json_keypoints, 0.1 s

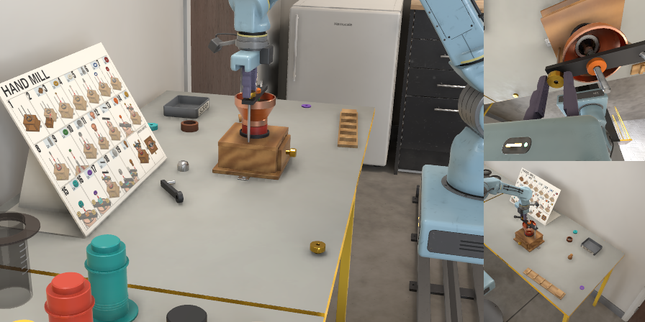R 560 44 948, 0 0 -100, -8 -100 0, 24. Base. Camera 230 1432 1312, 23 -91 -35, -97 -25 2
{"arm": {"points": [559.8, 43.2, 1068.4, 561.4, 65.8, 948.5, 558.0, 21.8, 948.3]}, "base": [0.0, 0.0, 0.000]}

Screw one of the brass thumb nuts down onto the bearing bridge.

{"arm": {"points": [559.8, 43.6, 1067.4, 562.5, 71.9, 947.4, 558.2, 14.8, 947.5]}, "base": [0.0, -0.2, 0.000]}
